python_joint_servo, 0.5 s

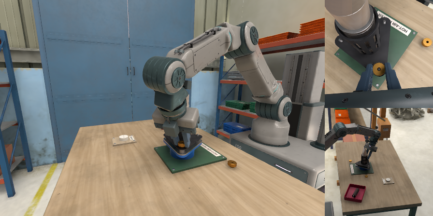R joints -4 43 14 73 -21 95 -18, 575 59 82, -40 -32 -86, -63 78 0, 23. Torso joints 404. Camera 797 420 270, -39 -90 -20, -92 40 0
arm.servo_j([-0.067, 0.756, 0.249, 1.266, -0.362, 1.652, -0.316])
arm.gripper.move(0.023)
torso.move(0.404)

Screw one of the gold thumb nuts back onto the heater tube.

arm.servo_j([-0.033, 0.789, 0.203, 1.198, -0.191, 1.706, -0.071])
arm.gripper.move(0.012)
